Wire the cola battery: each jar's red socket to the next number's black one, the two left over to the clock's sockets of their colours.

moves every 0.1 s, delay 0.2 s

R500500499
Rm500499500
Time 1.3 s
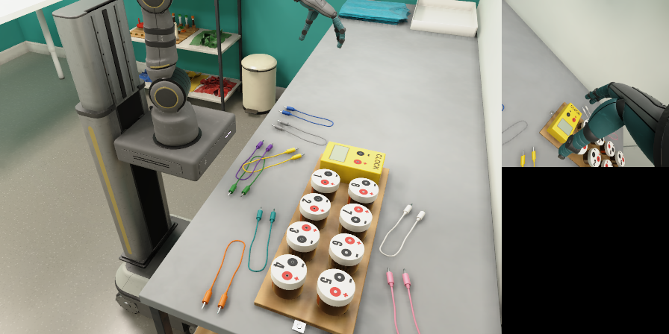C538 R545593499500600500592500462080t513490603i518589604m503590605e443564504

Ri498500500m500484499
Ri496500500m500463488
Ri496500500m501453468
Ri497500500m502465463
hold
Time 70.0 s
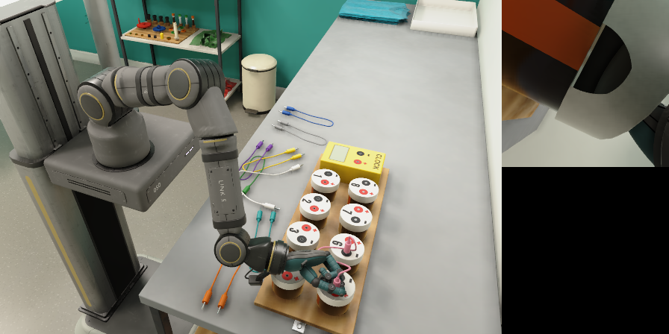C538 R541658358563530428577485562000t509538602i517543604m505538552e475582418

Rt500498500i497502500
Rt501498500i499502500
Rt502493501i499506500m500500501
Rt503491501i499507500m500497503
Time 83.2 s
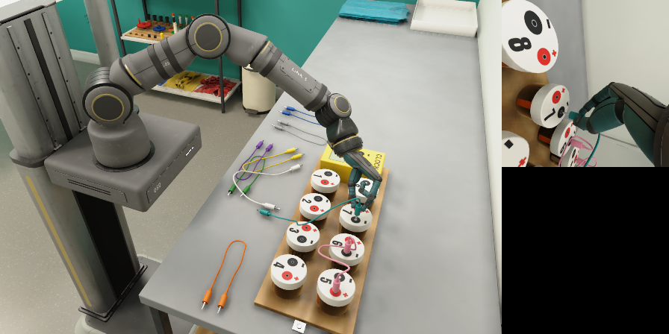C538 R559651408474575440592502462001t514531604i513551606m506538553e479575457

R500501499
hold
hold
hold
hold
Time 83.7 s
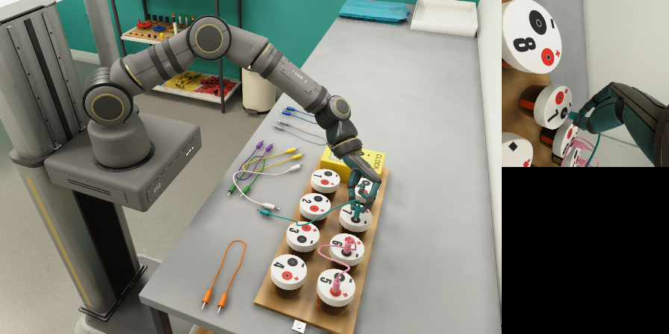C538 R559652408474575440592502462001t514531604i513551606m506538553e480576458

Rt500508498i502491497
R499501499t500511497i502488496
R499504500t500511496
R499508500t500512496i502488496
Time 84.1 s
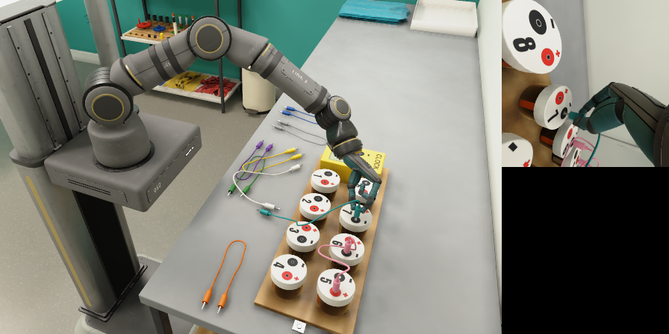C538 R559652408474575440592502462001t514531605i513551605m506538553e480576458

R499509500m500500499
R499508500
R499506499t501514495i502485494
Rt501516494i502483493
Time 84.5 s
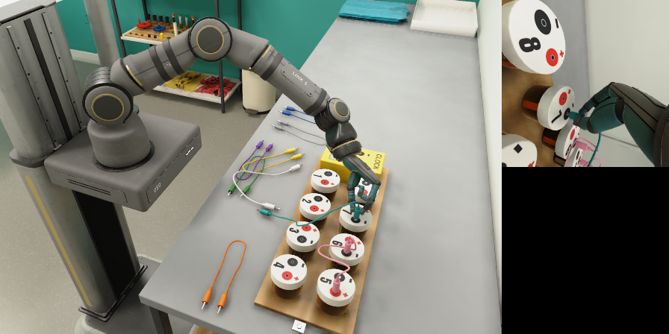C538 R559654408474575440592502462000t514531604i514551605m506538553e480577458

Rt502519493i503481492
Rt503521491i504479491
Rt503523489i504477489
Rt503524489i505475488
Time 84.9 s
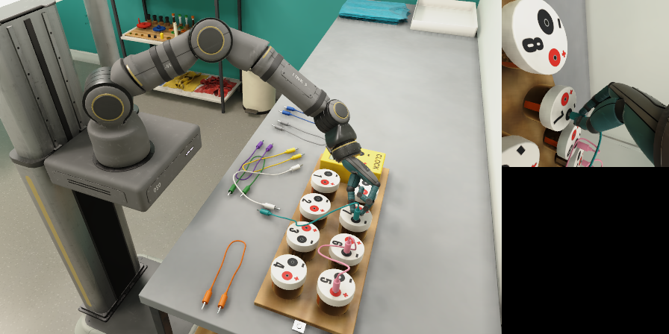C538 R559655408474575440592502462000t513532604i513550605m506538552e480577458

Rt502518492i503481492
Rt500506498i500493498
Rt500499500i499501500
Rt500498500i497501500
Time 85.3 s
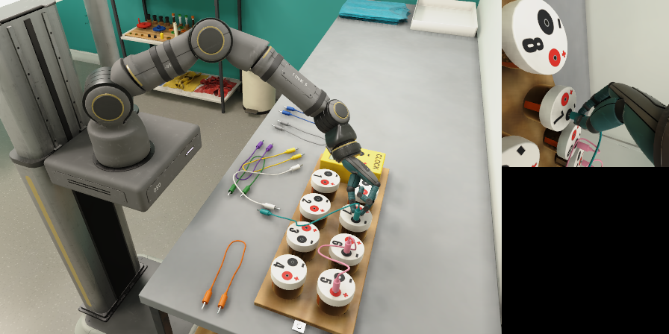C538 R559655408474575440592502462000t513533604i516550605m506538552e480577458

Rt501498500i499502500
Rt501498500i500502500
Rt500493500i500505500m500500501
Rt500492500i500507499m500500502
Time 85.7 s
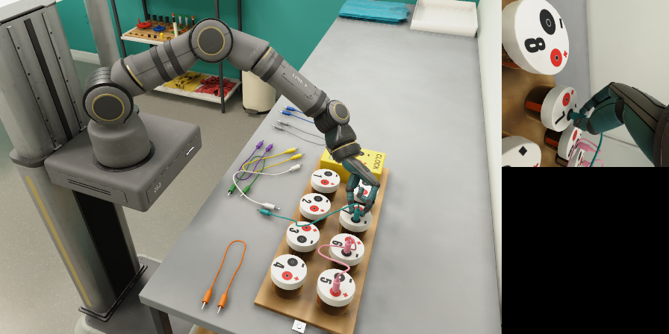C538 R559655408474575440592502462003t513530604i513553606m506538552e480577458

Ri499505500m500500506
Rt500496500i500501500
R500499500i500498500m499500505
R501497501i500498500m499499504
